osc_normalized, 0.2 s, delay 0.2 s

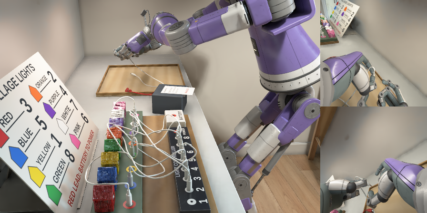R 558 -213 129, 18 96 -21, 98 -18 1, 35, tips 15 13 111, 15 81 112, 6 43 74, -10 40 66. L 567 -193 143, 60 -47 -65, -47 -86 18, 0, tips 14 -36 106, 19 -56 110, 6 -45 63, -10 -42 56. Base. Camera 463 1141 465, -4 -92 -40, -100 5 -1

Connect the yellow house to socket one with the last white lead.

[-0.023, -0.080, -0.038, -0.338, -0.077, 0.168, 0.28, 0.000, 0.000, 0.000, 0.000, 0.000, 0.000, 0.000, 0.000, 0.000, 0.000, 0.000, 0.000, -0.008, 0.110, 0.037, 0.043, 0.010, 0.012, 1.00, 0.000, 0.000, 0.000, 0.000, 0.000, 0.000, 0.000, 0.000, 0.000, 0.000, 0.000, 0.000, 0.000, 0.000, 0.000]
